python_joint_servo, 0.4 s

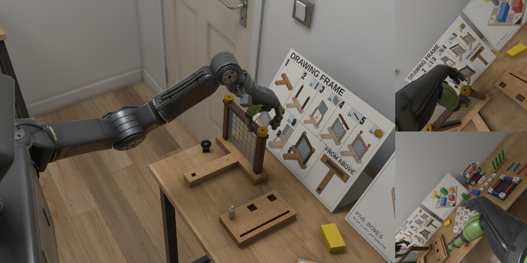R joints 9 72 10 131 -114 56 -69, 470 -267 349, 46 81 -37, 78 -57 -27, 96, tips 15 -12 123, 21 106 124, 4 106 125, -13 107 122, -28 104 102. L joints 60 24 -18 67 32 -84 2, 667 295 213, 0 0 -100, -100 9 0, 47, tips 15 -16 125, 24 -78 126, 6 -78 125, -10 -40 65, -22 -40 57. Torso joints 443. Base. Camera 199 -535 1052, 24 70 -68, 94 -33 -1
right.servo_j([0.151, 1.258, 0.166, 2.280, -1.988, 0.972, -1.196])
right.gripper.move(0.096)
right.move_thumb(0.015, -0.012, 0.123)
right.move_index(0.021, 0.106, 0.124)
right.move_middle(0.004, 0.106, 0.125)
right.move_ring(-0.013, 0.107, 0.122)
right.move_little(-0.028, 0.104, 0.102)
left.servo_j([1.044, 0.416, -0.313, 1.169, 0.555, -1.465, 0.026])
left.gripper.move(0.047)
left.move_thumb(0.015, -0.016, 0.125)
left.move_index(0.024, -0.078, 0.126)
left.move_middle(0.006, -0.078, 0.125)
left.move_ring(-0.010, -0.040, 0.065)
left.move_little(-0.022, -0.040, 0.057)
torso.move(0.443)
base.move(0.000, 0.000, 0.000)

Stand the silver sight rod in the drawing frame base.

right.servo_j([0.152, 1.258, 0.165, 2.279, -1.988, 0.972, -1.196])
left.servo_j([1.022, 0.425, -0.264, 1.286, 0.589, -1.557, 0.115])
left.gripper.move(0.096)
left.move_thumb(0.015, 0.013, 0.123)
left.move_index(0.024, -0.105, 0.125)
left.move_middle(0.006, -0.107, 0.125)
left.move_little(-0.022, -0.040, 0.059)
